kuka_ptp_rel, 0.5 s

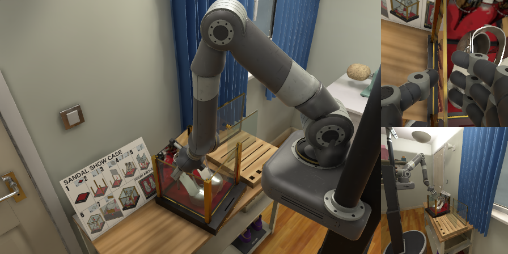R joints -30 42 -7 135 -155 31 -109, 524 114 989, 52 -9 -85, 4 -99 14, 15, tips 0 -20 176, 30 18 178, 0 18 178, -30 17 178. Torso joints 963. Base. Camera -90 733 1814, 54 -61 -57, -77 -64 -4

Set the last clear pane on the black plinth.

PTP_REL {A1 0.81, A2 -10.87, A3 -4.85, A4 2.11, A5 6.73, A6 -12.18, A7 -2.59}
